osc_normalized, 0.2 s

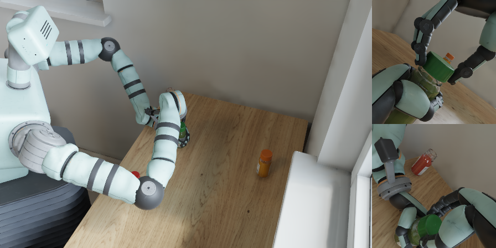R 571 -128 98, 0 -1 -100, 66 75 -1, 31, tips 7 14 104, 18 56 105, 4 60 105. L 567 -172 48, -15 -98 -13, -99 15 0, 0, tips 14 -37 99, 17 -44 101, 4 -35 100. Camera 190 -1030 997, 31 67 -67, 91 -41 0

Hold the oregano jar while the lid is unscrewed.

[-0.010, -0.008, 0.001, 0.011, 0.006, 0.658, 0.60, 0.000, 0.000, 0.000, 0.001, -0.006, -0.003, 0.000, 0.000, 0.000, 0.000, 0.000, 0.000, 0.000, 0.000, 0.000, 1.00, 0.000, 0.000, 0.000, 0.000, 0.000, 0.000, 0.000, 0.000, 0.000]
